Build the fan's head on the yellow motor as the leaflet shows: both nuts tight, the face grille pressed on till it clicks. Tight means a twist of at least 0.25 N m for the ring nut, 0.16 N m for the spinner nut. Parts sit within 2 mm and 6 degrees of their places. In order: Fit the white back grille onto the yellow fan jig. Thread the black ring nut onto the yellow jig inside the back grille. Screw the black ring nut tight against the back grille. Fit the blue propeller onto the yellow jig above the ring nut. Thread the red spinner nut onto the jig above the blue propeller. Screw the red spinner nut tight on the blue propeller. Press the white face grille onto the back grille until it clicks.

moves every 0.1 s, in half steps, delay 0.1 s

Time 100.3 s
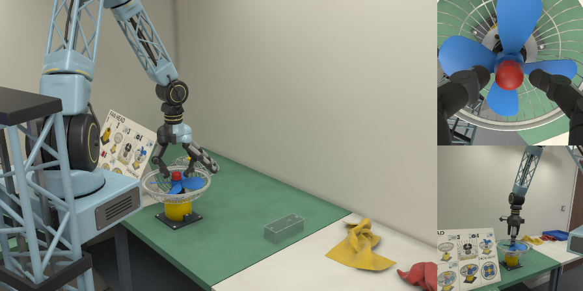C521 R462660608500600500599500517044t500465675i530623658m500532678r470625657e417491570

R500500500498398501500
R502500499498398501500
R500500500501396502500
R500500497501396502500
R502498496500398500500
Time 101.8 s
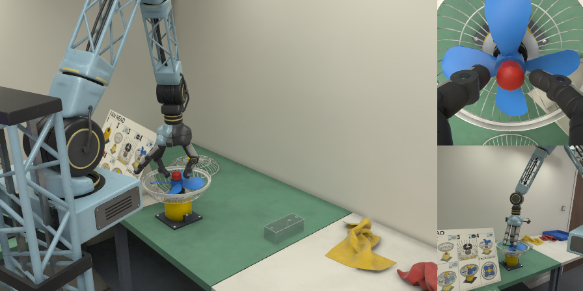C521 R462660607500600500400500502044t500465676i530625657m500532678r470625657e451488554

R498500501500398500500
R500500500500398500500
R500502500500404500500
R500500500500416500500e536510484
R502500499500442500500
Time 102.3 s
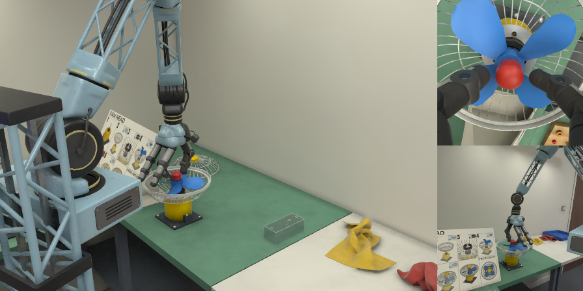C521 R462660608500600500442500419044t500465676i530625657m500532678r470625657e462491549

R500500500500474500500
hold
hold
hold
Rt500504500m500497501
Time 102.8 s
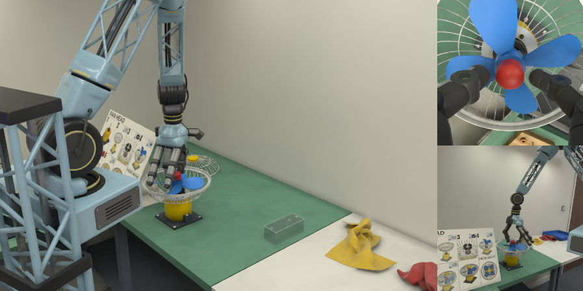C521 R462660608501600500465500406044t500465676i530625657m500532678r470625657e466492548

Rt500506500m500496501
Rm500495500
Rt500506500m500494500
R502500499498502501500t500506500m500494500
Rt500506500m500494500
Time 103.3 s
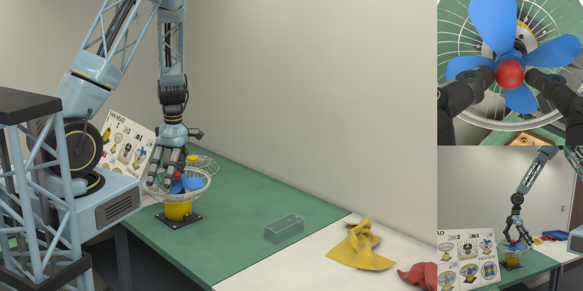C521 R462660608500600500465500406031t500471676i530625657m500526678r470625657e466492548

Rt500503499m500496499
R500500500500506500500t500508497i500495504m500488496r500495504
R500500500500526500500t500513495i500493506m500480492r500493506
R500500500502550499500t500515494i500493506m500478491r500493506
R499500498502576499500t500516495i500492506m500477491r500492506
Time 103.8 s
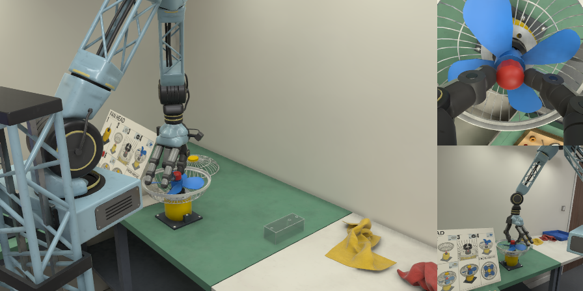C521 R462660608500600499452499412027t500473676i530620661m500524678r470620661e465492548

R499500498500594500500t500515495i500492506r500492506
R500500500498602501500i500492506r500492506e452490520
R500500500500604500500i500492505r500492505
R497498500500604500500i500492505r500492505
R500500500500604500500i500492505r500492505
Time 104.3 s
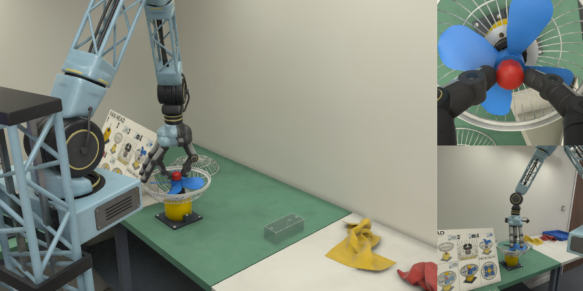C521 R462660608500600500401500484027t500473676i530608670m500524678r470608670e454489553

R498500501500604500500i500492505r500492504
R498498501499604498500
R498500501499604498500
R498500501500602500500r500496502
R498498501500602500500
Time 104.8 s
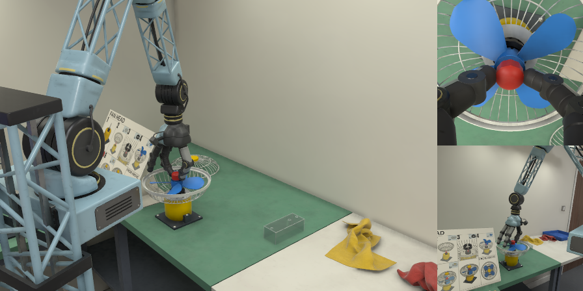C521 R462660608500600500432500574027t500473676i530599675m500523678r470598675e443488558

R500500500500604500500
R498500501500604500500
R500498500500604500500e452504523
R501500502500604500500
R498500501500602500500
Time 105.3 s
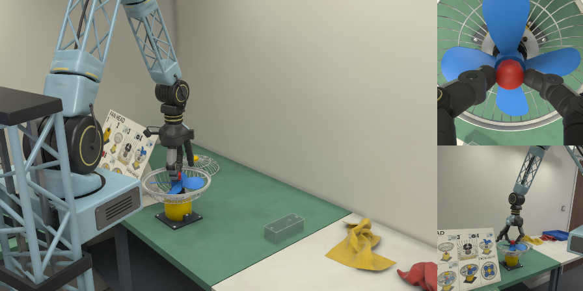C521 R462660608500600500524500597027t500473676i530599675m500524678r470595676e432489563

R500498500500602500500
R501500502499604498500
R501500502499604498500
R500498500500604500500
R502500499500604500500
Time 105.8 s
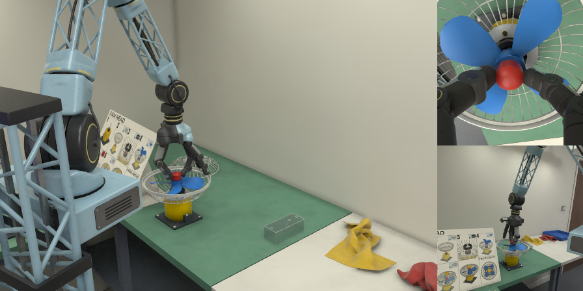C521 R462660608500600500594500534027t500473676i530599675m500524678r470595676e420491569

R500500500500602500500
R500498500500602500500
R502500499500604500500e445520524
R502500499500602500500
R500498500499600498500
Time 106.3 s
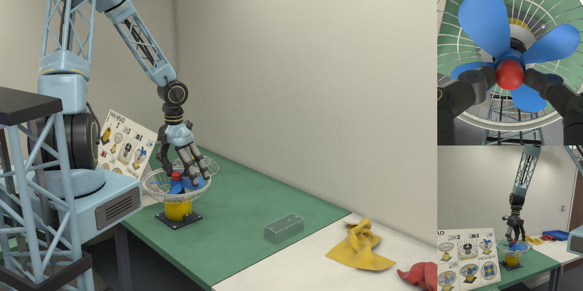C521 R462660608499600500580501440027t500473676i530599675m500524678r470595676e407495575

R502500499500598500500
R500500500500594500500
R502498499500594500500
R500500500500594500500e448532524
R499500498500590500500
